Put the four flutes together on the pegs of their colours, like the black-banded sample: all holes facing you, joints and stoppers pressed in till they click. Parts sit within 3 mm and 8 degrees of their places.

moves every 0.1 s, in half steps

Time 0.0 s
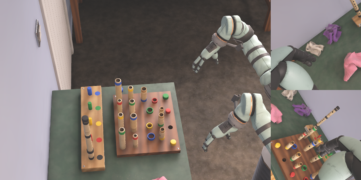C549 R571833562500600500409500460080t513490603i518589604m503590605e621840616 L567830467500600500591500540081t513510603i518411604m503410605e628810417

R504496499 L504496499
R504492499 L504494499
R506484500e503488501 L506486500e508480503
R506476500e508476503 L506474500e517462506
R509466501499500503500e510464505 L509464501501500502500e518454508
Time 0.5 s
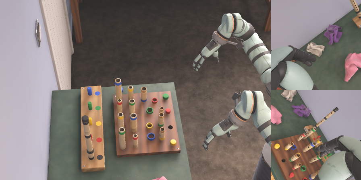C549 R571830562500600500409500460080t513490603i518589604m503590605e622837616 L568826468500600500591500540081t513510603i518411604m503410605e631805418

R507460502e510458505 L509460501e519452510
R506450500e510448503 L504452500e518448514
R504446499e504444500 L501446497e517450515
R501446497e506444500 L501446497498500501500e517450515
R501454497e510448503 L504454499e513456512
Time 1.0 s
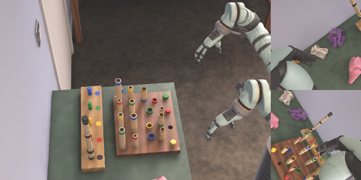C549 R572817562500600499409499460080t513490603i518589604m503590605e624823617 L568812468499600499591501540081t513510603i518411604m503410605e636790421

R504458499e510452503 L504460499e510460509
R504458499e510452505 L504458499e510460509
R504456499e510450503 L504458499e510460509
R504454499e509450501 L501456497e508460510
R502454499e507450502 L501454497e509458512
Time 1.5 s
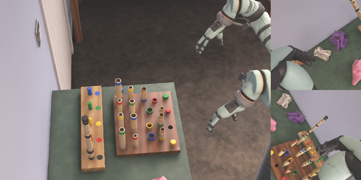C549 R572805562500600500409499460080t513490603i518589604m503590605e627809618 L568801468499600499591501540081t513510603i518411604m503410605e639778424

R502454499e510450503 L504456499e508458510
R504454499e509448501 L504456499e508460510
R504458499e507452501 L502458499e506462510
R503458497e507452501 L501458497e506462509
R501452497e506448500 L501454497e506458510
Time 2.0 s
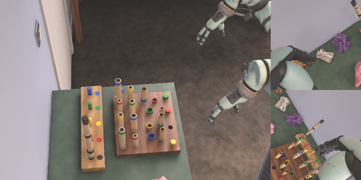C549 R572793562500600499409499460080t513490603i518589604m503590605e629795618 L568789468500600499591501540081t513510603i518411604m503410605e642766426

R502452499e506448500 L504454499e506458510
R504456499e506452500 L504456499e504462509
R504458499e504454500 L504458499e503464507
R503456497500500500500e504454500 L501458497502500499500e503462507
R501456497e504452500 L501458497e503460507
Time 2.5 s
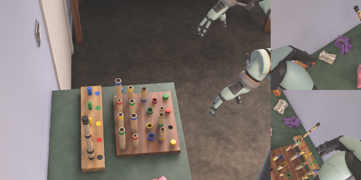C549 R571782562500600500409500460080t513490603i518589604m503590605e630782618 L568778468500600500591500541081t513510603i518411604m503410605e643755428

R502456499e504452500 L503458497e503462507
R504460499e503458501 L504460499e500464506
R503460497e503458501 L502460499e500464506
R501460497e503458501 L502462499e500462504
R504468499e503462503 L503470497e500466500
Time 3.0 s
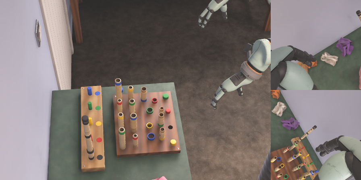C549 R571771562500600500409500460080t513490603i518589604m503590605e631769619 L567768468500600500591500540081t513510603i518411604m503410605e644744429

R504476499e501474502 L503476497e498476501
R504484499e498488501 L504486499e497488503
Re497498499 L504494499
R502496499
hold
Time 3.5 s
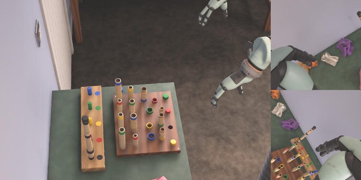C549 R571770562500600500409500460080t513490603i518589604m503590605e632766619 L567766467500600500591500541081t513510603i518411604m503410605e644741429

R504494499502500499500
hold
R506494498500500500500
hold
Ri501500500m501500500
Ri502500500
Rm502500500
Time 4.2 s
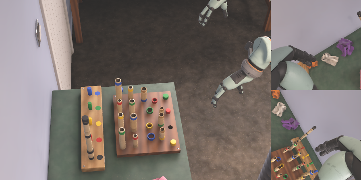C549 R571769562500600500409500460080t513490603i520589604m505590605e631765619 L567766467500600500591500541081t513510603i518411604m503410605e644741429

hold
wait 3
R504498500
R501514508502496499500
R495548526507488495500
R494590543512478491500
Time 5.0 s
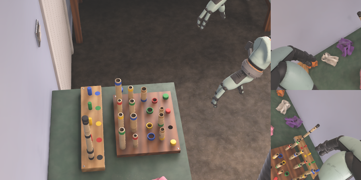C549 R570778566503600504411504454080t513490603i520589604m506590605e632769620 L567766467500600500591500541081t513510603i518411604m503410605e644741429

R500630558514466486500e523576525
R512662568516458485500e539592527
R533686573514450486500e561606527
R560698564509444486500e577608521
R585696552504442488500e592606510 L506496498
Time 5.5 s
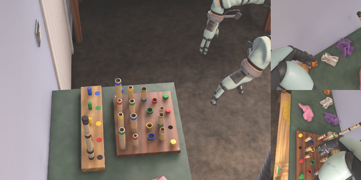C549 R579827585511598517442521421080t513490603i520589604m506590605e645796627 L567766468500600500591500541081t513510603i518411604m503410605e644741429

R603680536500442494500e605596499
R610660521497446497500e606578490
R606630507494454500500e598560482
R594598497491462504500e584544479
R572568493493472503500e563528481
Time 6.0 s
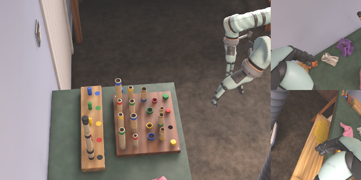C549 R604863589504599516478516404080t513490603i520589604m506590605e674816624 L567766467500600500591500541081t513510603i518411604m503410605e644741429

R545538493494482502500e538516487
R520514496
hold
hold
hold
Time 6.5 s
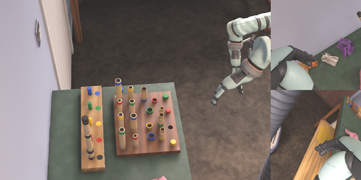C549 R609869588502599513486514402080t513490603i520589604m506590605e679819622 L567766468500600500591500541081t513510603i518411604m503410605e644741429

hold
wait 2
R504492499
hold
R503496497
hold
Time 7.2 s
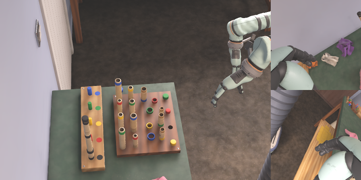C549 R609868588502599513486514402080t513490603i520589604m506590605e679818622 L567766467500600500591500541081t513510603i518411604m503410605e644741429

hold
hold
B503494505
B509484515
B516474526
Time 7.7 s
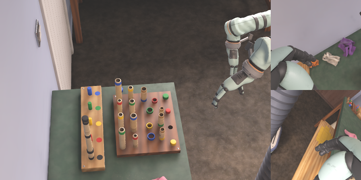C549 R604867587501599514489514402080t513490603i520589604m506590605e674818624 L567765465499600500590501543081t513510603i518411604m503410605e642741431

B523464534
B528456541
B531451547
B533448551
B533447551
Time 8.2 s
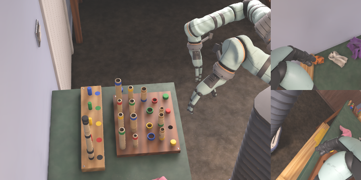C549 R562869588500599513506513401080t513490603i520589604m506590605e629818635 L545766463500600500581500558081t513510603i518411604m503410605e630741439

B532449549
B530453546
B526459540
B521467532
B514477522
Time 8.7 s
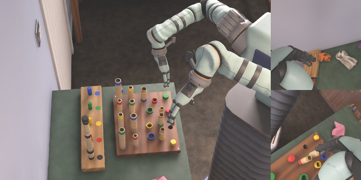C549 R527869581498599513521514403080t513490603i520589604m506590605e584818638 L529766454500600500572500570081t513510603i518411604m503410605e617741444

B507488512
hold
hold
hold
hold
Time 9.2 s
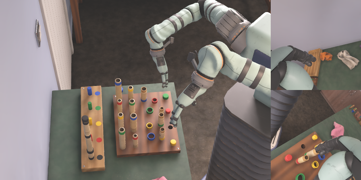C549 R527868580497599513522514403080t513490603i520589604m506590605e579818638 L532765453499600500571500571081t513510603i518411604m503410605e616741444

hold
hold
hold
hold
hold
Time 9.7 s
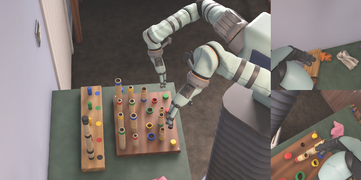C549 R526868581497599513522514403080t513490603i520589604m506590605e578818638 L529766453500600500571500571081t513510603i518411604m503410605e615741445

hold
E500509
E500532
E500560
E499578
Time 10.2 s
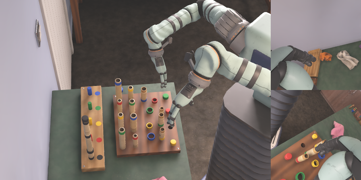C549 R526868581497599513522514403080t513490603i520589604m506590605e578818638 L529766454500600500571500571081t513510603i518411604m503410605e615741445

E499575
E499551
hold
hold
hold
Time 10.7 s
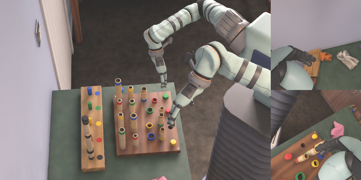C549 R526868581497599513522514403080t513490603i520589604m506590605e578818638 L530766453500600500571500571081t513510603i518411604m503410605e615741445

hold
hold
hold
R502484490498510500500t500502501i500495501m500497500
R502476478496524500500t500508501i500489501m500492500
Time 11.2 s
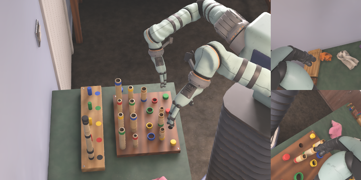C549 R526867579498599513517513402080t513490604i520586605m506588605e579818638 L530766453500600500571500571081t513510603i518411604m503410605e615741445

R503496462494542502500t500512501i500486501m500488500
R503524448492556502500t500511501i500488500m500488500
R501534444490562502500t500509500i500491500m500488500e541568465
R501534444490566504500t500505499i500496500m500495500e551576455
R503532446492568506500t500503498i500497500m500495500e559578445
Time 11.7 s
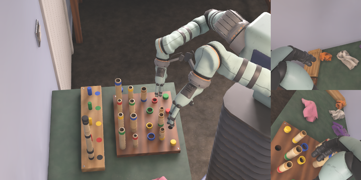C549 R526874565501600505462505408054t513505605i520570606m505572605e587831631 L530766453500600500571500571081t513510603i518411604m503410605e615741445

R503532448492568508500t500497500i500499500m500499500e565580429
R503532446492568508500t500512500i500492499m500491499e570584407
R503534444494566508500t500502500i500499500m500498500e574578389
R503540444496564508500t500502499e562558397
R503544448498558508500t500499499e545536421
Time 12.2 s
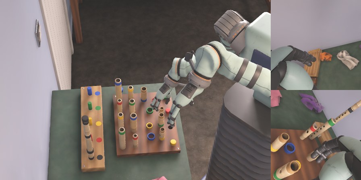C549 R526885550496600500415497448046t513509605i520568606m505568605e605851607 L530766453500600500571500571081t513510603i518411604m503410605e615741445

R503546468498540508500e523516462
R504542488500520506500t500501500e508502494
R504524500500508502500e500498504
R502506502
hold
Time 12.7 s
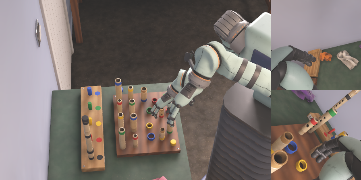C549 R526892548493600500408494461046t513510604i520568606m505569605e608853602 L530766454500600500571500571081t513510603i518411604m503410605e615741445

hold
R504484498500512500500e502504490
R506472496500526500500e506510478
R510474492502544500500e513516456
R516480484502558500500e517520436
